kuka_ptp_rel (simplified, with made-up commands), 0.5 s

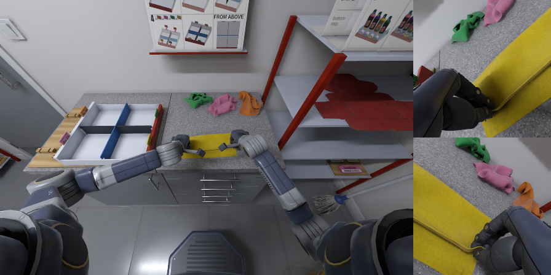R joints 46 24 -71 97 5 -63 26, 535 -134 24, 14 1 -99, 99 10 14, 0, tips 15 42 123, 23 49 124, 5 49 124, -10 43 56, -22 42 51. L joints 44 54 -104 100 11 -65 70, 507 97 23, 13 -1 -99, -99 7 -13, 0, tips 18 -44 125, 26 -51 126, 6 -43 122, -10 -43 56, -22 -42 51. Torso joints 651. Base. Head 0 52. Camera 109 0 635, 61 0 -79, 0 -100 0

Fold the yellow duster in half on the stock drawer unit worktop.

R: PTP_REL {A1 1.32, A2 -1.25, A3 -0.56, A4 2.24, A5 -0.60, A6 -1.38, A7 -0.74}
L: PTP_REL {A1 0.89, A2 -0.13, A3 -0.45, A4 1.55, A5 -0.56, A6 -0.80, A7 0.14}
